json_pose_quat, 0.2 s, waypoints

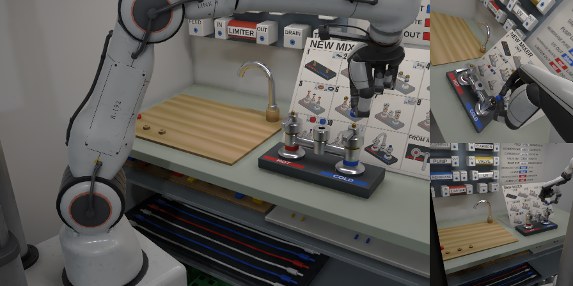R 607 -201 171, -1 -1 -100, 77 64 -2, 4, tips 24 47 155, 26 82 157, 9 63 91, -14 60 82, -31 58 74. Base. Camera -274 -738 587, 59 68 -43, 74 -67 -4
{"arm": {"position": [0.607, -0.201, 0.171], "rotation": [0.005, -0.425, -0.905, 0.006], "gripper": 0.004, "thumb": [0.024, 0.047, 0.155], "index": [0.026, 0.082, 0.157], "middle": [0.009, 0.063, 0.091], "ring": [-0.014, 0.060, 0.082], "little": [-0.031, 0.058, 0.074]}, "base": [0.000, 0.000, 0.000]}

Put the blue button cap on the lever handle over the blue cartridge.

{"arm": {"position": [0.604, -0.201, 0.161], "rotation": [0.003, -0.425, -0.905, 0.009], "gripper": 0.000, "thumb": [0.024, 0.051, 0.153], "index": [0.026, 0.079, 0.155], "ring": [-0.015, 0.059, 0.081], "little": [-0.030, 0.058, 0.075]}}
